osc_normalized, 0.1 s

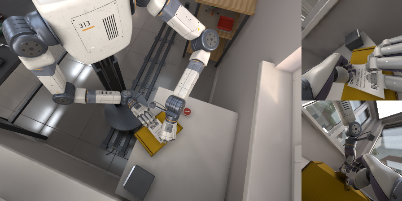R 430 28 114, 90 9 -42, 41 11 91, 27, tips 15 24 125, 21 66 125, 4 67 126, -12 67 122, -28 68 109. L 516 34 95, 2 -3 -100, -65 76 -4, 0, tips 15 -43 124, 22 -52 126, 4 -50 125, -13 -50 122, -28 -53 109. Base. Camera 609 -113 923, -33 23 -91, 57 82 0

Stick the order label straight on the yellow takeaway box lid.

[-0.020, -0.002, 0.003, 0.000, 0.000, 0.000, 0.48, 0.000, 0.000, 0.000, 0.000, 0.000, 0.000, 0.000, 0.000, 0.000, 0.000, 0.000, 0.000, 0.000, 0.000, 0.000, 0.000, 0.000, 0.000, 0.000, 0.000, 0.000, 1.00, 0.000, 0.000, 0.000, 0.000, 0.000, 0.000, 0.000, 0.000, 0.000, 0.000, 0.000, 0.000, 0.000, 0.000, 0.000, 0.000, 0.000, 0.000]
